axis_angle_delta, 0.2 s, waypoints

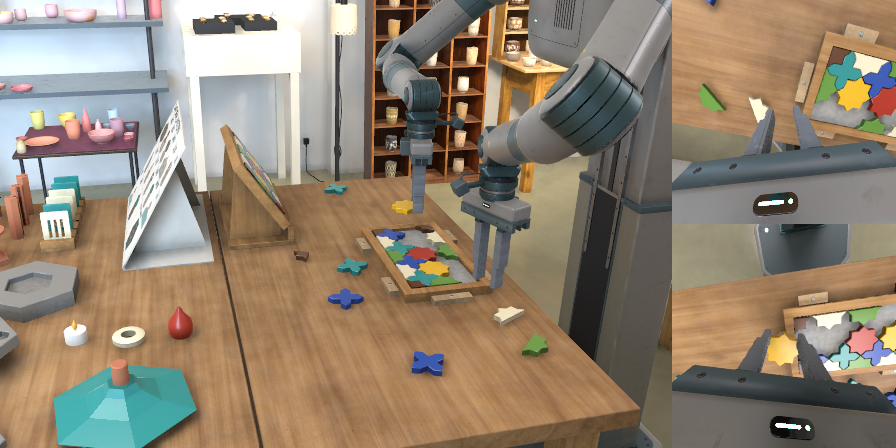R 335 -160 70, -1 0 -100, 29 96 -1, 49. L 326 212 63, 0 0 -100, 35 -94 0, 35. Base. Camera 893 1299 683, -22 -89 -40, -97 24 1

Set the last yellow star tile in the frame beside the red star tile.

right position: 1.9 7.7 -0.1; rotation: 0.03 -0.04 1.00 13.0; gripper: 3.9
left position: -2.2 8.3 0.0; rotation: 0.00 0.01 1.00 13.3
base: 0.0 0.0 0.0
